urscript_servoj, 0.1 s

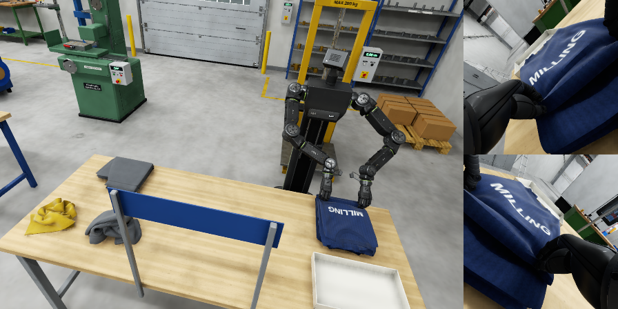R joints 59 3 -98 68 19 -64 89, 554 70 76, 8 0 -100, 100 0 8, 3, tips 11 44 103, 18 59 105, 3 60 105, -11 56 102, -24 56 92. L joints 45 51 -76 91 21 -44 66, 554 262 76, 8 0 -100, -100 -1 -8, 5, tips 14 -45 103, 18 -63 105, 3 -64 105, -11 -56 102, -23 -58 92. Torso joints 869. Base. Camera 1772 -318 1155, -80 -13 -58, -21 98 7
servoj([1.0379, 0.0445, -1.7034, 1.1904, 0.3369, -1.1236, 1.5570]) # right
rq_move(246) # right
set_thumb([0.011, 0.044, 0.103]) # right
set_index([0.018, 0.059, 0.105]) # right
set_middle([0.003, 0.060, 0.105]) # right
set_ring([-0.011, 0.056, 0.102]) # right
set_little([-0.024, 0.056, 0.092]) # right
servoj([0.7838, 0.8938, -1.3274, 1.5904, 0.3587, -0.7603, 1.1502]) # left
rq_move(238) # left
set_thumb([0.014, -0.045, 0.103]) # left
set_index([0.018, -0.063, 0.105]) # left
set_middle([0.003, -0.064, 0.105]) # left
set_ring([-0.011, -0.056, 0.102]) # left
set_little([-0.023, -0.058, 0.092]) # left
set_torso([0.869])
set_base([0.000, 0.000, 0.0000])

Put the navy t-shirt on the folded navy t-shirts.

servoj([1.0335, 0.0417, -1.7036, 1.1793, 0.3448, -1.1180, 1.5516]) # right
rq_move(255) # right
set_thumb([0.014, 0.057, 0.097]) # right
set_index([0.017, 0.049, 0.103]) # right
set_middle([0.003, 0.055, 0.103]) # right
set_ring([-0.011, 0.055, 0.101]) # right
set_little([-0.024, 0.055, 0.092]) # right
servoj([0.7860, 0.8910, -1.3317, 1.5835, 0.3718, -0.7612, 1.1429]) # left
rq_move(255) # left
set_thumb([0.015, -0.057, 0.096]) # left
set_index([0.018, -0.052, 0.103]) # left
set_middle([0.003, -0.058, 0.104]) # left
set_little([-0.023, -0.059, 0.092]) # left
